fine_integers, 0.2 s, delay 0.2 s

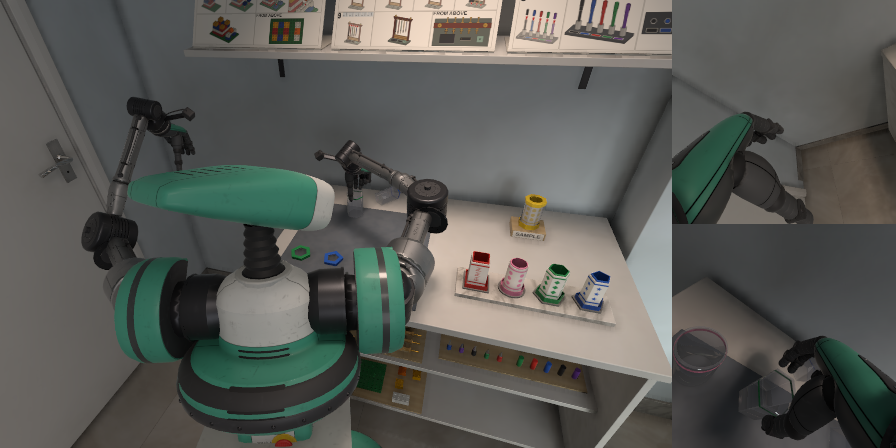R 739 -194 98, -1 0 -100, 94 -35 -1, 64, tips 15 7 125, 24 86 125, 6 86 125, -10 40 66, -21 39 59. L 669 328 286, 0 0 -100, -100 0 0, 96, tips 15 12 123, 21 -106 124, 4 -106 125, -13 -107 122, -28 -104 102. Base. Camera -386 -146 784, 81 2 -59, -1 -100 -5
73944,-19414,9752,-25812,-17844,72,6420,1506,705,12462,2373,8624,12533,627,8626,12532,-989,4007,6579,-2147,3933,5937,66918,32754,28634,22175,-22219,-29,9600,1513,1202,12308,2106,-10569,12422,401,-10624,12529,-1250,-10687,12156,-2811,-10442,10219,0,0,0

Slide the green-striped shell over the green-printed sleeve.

73943,-19416,7663,-25801,-17835,-33,6386,1508,766,12423,2367,8659,12497,624,8632,12527,-989,4007,6585,-2123,3937,5871,66911,32769,28645,22177,-22222,-27,9600,1513,1202,12308,2106,-10569,12422,400,-10624,12529,-1250,-10687,12156,-2811,-10442,10219,-4,-5,5
